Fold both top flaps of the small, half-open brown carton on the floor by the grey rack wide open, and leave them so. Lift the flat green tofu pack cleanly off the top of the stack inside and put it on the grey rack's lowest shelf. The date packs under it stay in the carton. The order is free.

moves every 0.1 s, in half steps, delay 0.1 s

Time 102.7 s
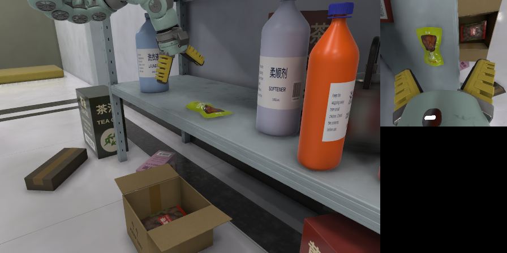C520 R493529437526595514421530447087e440483440

hold
hold
R500500500
hold
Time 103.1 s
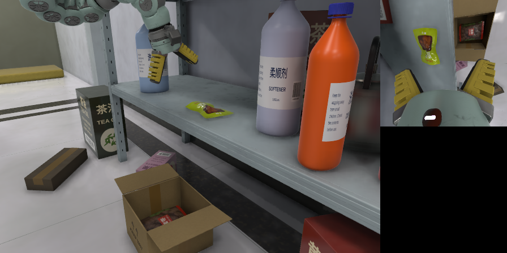C520 R490528435527595515421531447087e437484438

hold
hold
hold
hold
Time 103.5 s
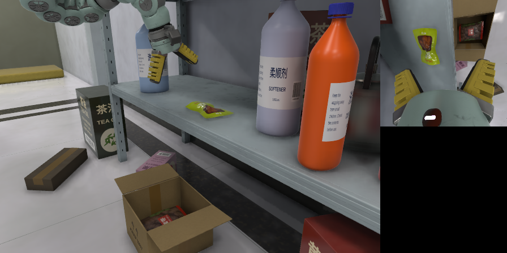C520 R490528435527595515421531447087e436484438

hold
hold
hold
hold
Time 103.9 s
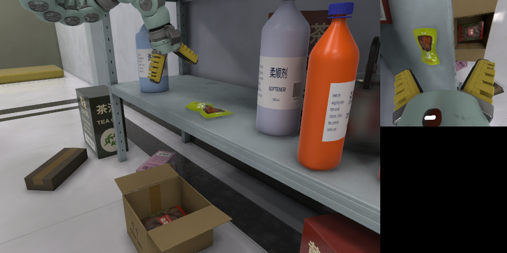C520 R490528435527595515421531447087e436484438

hold
hold
hold
hold
